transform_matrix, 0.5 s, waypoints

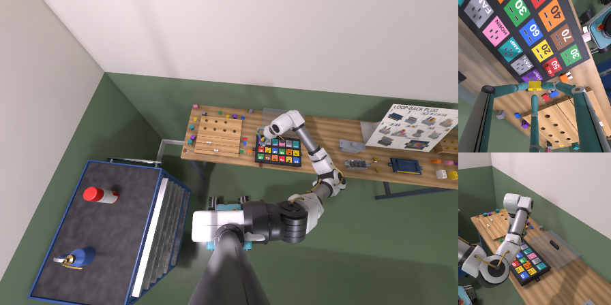R 515 -223 89, 22 14 -97, -32 95 6, 27, tips 0 -22 200, 19 11 199, -14 8 198. Base. Camera 37 -10 1082, 36 0 -93, -1 -100 0
matrix: -0.922 -0.316 0.222 0.515 -0.292 0.947 0.135 -0.223 -0.253 0.060 -0.966 0.089; gripper: 0.027; thumb: 0.000 -0.022 0.200; index: 0.019 0.011 0.199; middle: -0.014 0.008 0.198
base: 0.000 0.000 0.000

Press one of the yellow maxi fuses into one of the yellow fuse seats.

matrix: -0.724 0.499 0.476 0.468 0.546 0.836 -0.046 -0.269 -0.421 0.227 -0.878 0.101; gripper: 0.012; thumb: 0.000 -0.018 0.199; index: 0.016 0.007 0.198
base: 0.000 0.001 0.000
